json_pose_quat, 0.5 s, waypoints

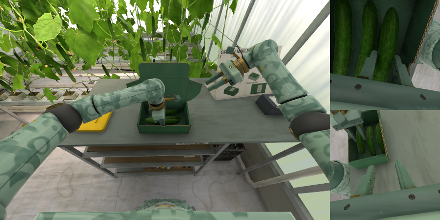R 584 -210 198, 1 72 -69, 100 -2 0, 40. L 477 8 53, 1 -17 -99, -100 1 -1, 32. Base. Head 0 49. Camera 152 0 513, 66 0 -75, 0 -100 0
{"right": {"position": [0.584, -0.210, 0.198], "rotation": [0.275, -0.658, -0.644, -0.279], "gripper": 0.040}, "left": {"position": [0.477, 0.008, 0.053], "rotation": [0.057, 0.701, -0.708, 0.063], "gripper": 0.032}, "base": [0.000, 0.000, 0.000], "head": [-0.001, 0.849]}

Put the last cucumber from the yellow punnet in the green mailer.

{"right": {"position": [0.584, -0.210, 0.199], "rotation": [0.276, -0.656, -0.645, -0.280]}, "left": {"position": [0.477, 0.009, 0.026], "rotation": [0.055, 0.701, -0.708, 0.065], "gripper": 0.030}, "base": [0.000, -0.001, 0.000], "head": [0.004, 0.849]}
